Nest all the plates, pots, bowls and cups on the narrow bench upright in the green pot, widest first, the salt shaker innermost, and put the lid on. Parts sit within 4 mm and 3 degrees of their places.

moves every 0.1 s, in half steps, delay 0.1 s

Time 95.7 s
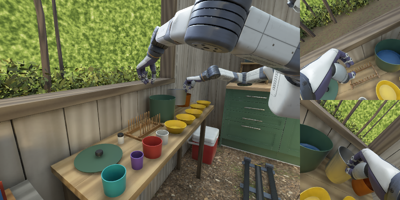C514 R567536511466591524426458552000t517541624i522555626m504553625r490541558l478541552e677520520 L498517433515597521582500443020t515471624i524436625m506436625r490460566l479461560e529478327

R506402476
R497416467t500529485i497480491m501485491r499502499
R485434456
R472448447
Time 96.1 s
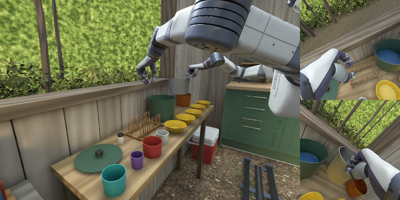C514 R568518505466591524426458553000t517541624i525554626m504553626r490542556l478541551e669513521 L498517433515597521582500443020t515471624i524436625m506436625r490460566l479461560e529478327

R458466437t499530484i494484492m500483489
R447484429502500501500
R435498425e398496478
R425510427t502530485i492487494e395498467
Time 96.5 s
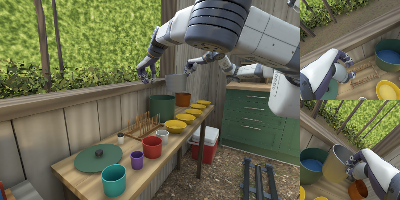C514 R558512490466591524426458552000t510542623i527549624m509556627r490543556l478541551e649512518 L498517433515597521582500443020t515471624i524436625m506436625r490460566l479461560e529478327

R419520435e402504462
R417526447t512526488i496491496m496478487e415510460
R429526463t514525488i499489495m496481490e436510466
R447522477e458508476
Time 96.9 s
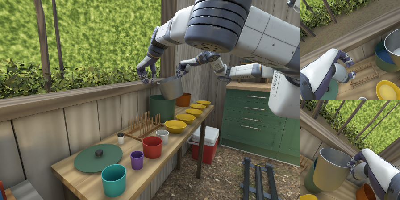C514 R543516480466591524426458552000t504547620i521547623m507556627r490543556l478541551e632513510 L498517433515597521582500443020t515471624i524436625m506436625r490460566l479461560e529478327

R468514488
R486512493
hold
Ri500488493m498481489
